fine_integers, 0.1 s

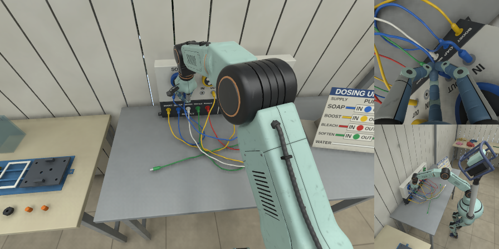R 659 147 164, 25 0 -97, 96 16 24, 1, tips 0 -11 148, 8 -1 147, -5 -3 144. Base. Head -6 49. Camera 47 202 676, 66 -7 -75, -10 -99 0
65929,14699,16424,19040,22438,2395,98,0,-1102,14799,810,-96,14651,-529,-340,14398,0,0,0,-1020,8510

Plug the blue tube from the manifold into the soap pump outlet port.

65922,14597,16425,19020,22408,2396,2818,0,1618,13095,-2205,-1277,12247,2151,-1253,12310,21,-14,-1,-1029,8508
